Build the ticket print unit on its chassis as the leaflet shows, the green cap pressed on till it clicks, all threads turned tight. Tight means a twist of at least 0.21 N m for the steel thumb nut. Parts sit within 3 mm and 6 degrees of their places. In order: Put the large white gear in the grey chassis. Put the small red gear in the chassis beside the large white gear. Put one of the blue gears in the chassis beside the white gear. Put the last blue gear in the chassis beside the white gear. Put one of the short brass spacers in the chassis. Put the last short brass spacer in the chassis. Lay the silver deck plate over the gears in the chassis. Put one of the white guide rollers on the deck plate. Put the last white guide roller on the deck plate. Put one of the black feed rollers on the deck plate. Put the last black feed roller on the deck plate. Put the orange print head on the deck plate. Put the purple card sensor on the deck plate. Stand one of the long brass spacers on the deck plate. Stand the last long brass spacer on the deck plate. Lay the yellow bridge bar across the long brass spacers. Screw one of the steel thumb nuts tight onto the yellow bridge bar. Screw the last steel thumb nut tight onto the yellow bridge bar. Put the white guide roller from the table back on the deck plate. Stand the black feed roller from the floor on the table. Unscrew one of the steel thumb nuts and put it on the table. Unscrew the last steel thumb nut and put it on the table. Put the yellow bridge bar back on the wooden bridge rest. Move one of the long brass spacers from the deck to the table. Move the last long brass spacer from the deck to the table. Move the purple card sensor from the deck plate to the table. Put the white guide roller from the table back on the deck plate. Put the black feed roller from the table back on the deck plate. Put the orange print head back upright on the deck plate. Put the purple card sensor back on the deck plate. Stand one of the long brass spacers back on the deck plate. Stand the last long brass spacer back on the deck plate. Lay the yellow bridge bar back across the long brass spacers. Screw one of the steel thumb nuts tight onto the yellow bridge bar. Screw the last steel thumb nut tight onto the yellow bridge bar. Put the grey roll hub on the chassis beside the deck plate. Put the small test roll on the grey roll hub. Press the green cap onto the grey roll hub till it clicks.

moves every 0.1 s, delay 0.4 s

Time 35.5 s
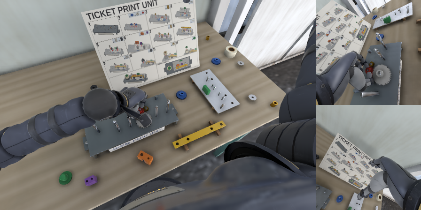C557 R510540362500600500458500591096t515488623i521606624m504606625r487607622l472604602e591531329 L484619321502600504458504409006t518468606i518439608m507455563r490457556l478459551e399589266 E475557

Lt500503500
Lt500501500m500501502r500501502l500501502
Lt500500499m500501506r500503503
Li500499500r500502506l500502505
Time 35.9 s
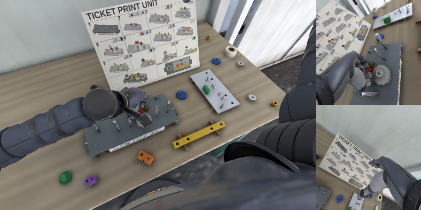C557 R510540362500600500458500591096t515488623i521606624m504606625r487607622l472604602e591531329 L484619321502600504458504409007t518469607i518438608m507455563r490457556l478459551e400589266 E475557

Lm500500506r500501505l500501503
Ri499500500m500493500r500499500 Lm500500506
Ri497500500m500467494r500480501l501492504 Lr500500502l501500502
Ri495500500m501445473r501448487l503463506 Lr500500502
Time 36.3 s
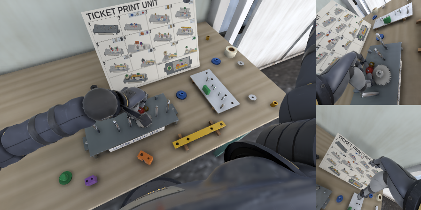C557 R510540362500600500458500591096t515488623i521606624m504606625r487607622l472604602e591531329 L484619321502600504458504409011t518471607i518436608m507456565r490458558l478459553e400589266 E475557

Ri495500500m502450457r502438457l507439486 Lr500500502
Rm502474461r502460447l506448460 Lr500500502l500500502
Rl504475456
Rm500498493r501499488 Lr500500501
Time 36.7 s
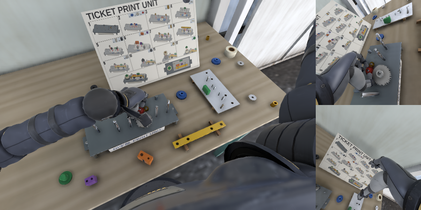C557 R510540362500600500458500591096t515488623i520606624m504593625r487601622l472602603e591531329 L484619321502600504458504409011t518471606i518435608m507456573r490459563l478461556e400589266 E475557

Rm500499495r500500498 Ll500500501
Rr500500498
Rr500501497l501500498
Rr500500498
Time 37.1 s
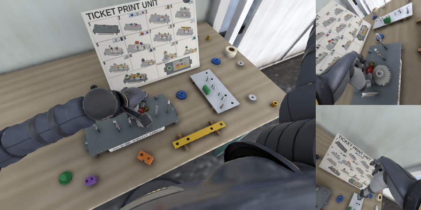C557 R510540362500600500458500591072t515488623i515605624m506544579r490540571l479538571e591531329 L484619321502600504458504409011t518471606i518435608m507456574r490460565l479461559e400589266 E475557

Rr500500498l500500498
R499501498499500501500r500500499
R497503496497500503500l500500499
R494505493495501505500
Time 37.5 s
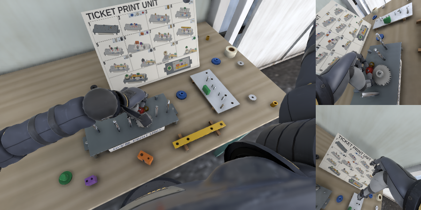C557 R510540362500600500458500591072t515488623i515605624m506543574r490540567l479539562e591531329 L484619321502600504458504409011t518471606i518435608m507456574r490460566l478461560e400589266 E475557

R490507490493502507500
R486509488490502509500
R484510485486502511500
R482510482482503513500e497507503
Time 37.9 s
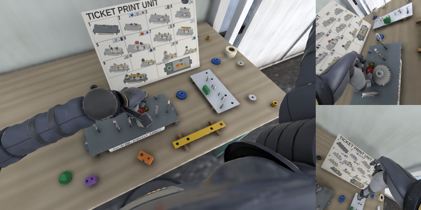C557 R509540361498600497458502591072t515488623i515605624m506543574r490540566l479539560e591532330 L484619321502600504458504409011t518471606i518435608m507456574r490460566l478461560e400589266 E475557

R480509479479505515500e499507502
R478507476476507516500
R477504473472508517500
R476500472468509517500
